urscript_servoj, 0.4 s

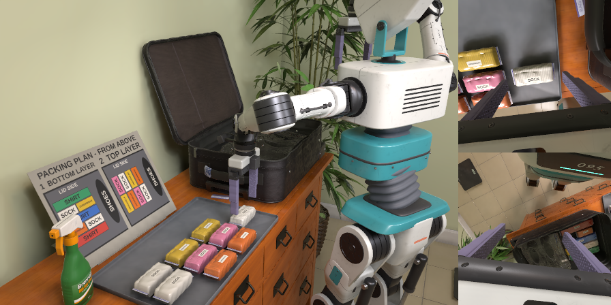R joints 143 28 -92 102 141 -101 78, 293 -86 452, 0 0 -100, 0 100 0, 128. L joints 74 116 -98 138 -102 70 55, 201 434 76, 0 0 -100, 52 -85 0, 121. Torso joints 387. Base. Camera -805 1087 687, 81 -48 -35, -51 -86 0
servoj([2.4939, 0.4866, -1.6123, 1.7759, 2.4589, -1.7666, 1.3667]) # right
rq_move(0) # right
servoj([1.2990, 2.0251, -1.7125, 2.4076, -1.7868, 1.2229, 0.9643]) # left
rq_move(14) # left
set_torso([0.387])
set_base([0.000, 0.000, 0.0000])

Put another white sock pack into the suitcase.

servoj([1.2459, 1.9561, -1.8202, 2.3566, -1.8984, 1.0981, 1.0182]) # left
set_base([0.000, 0.000, -0.0002])
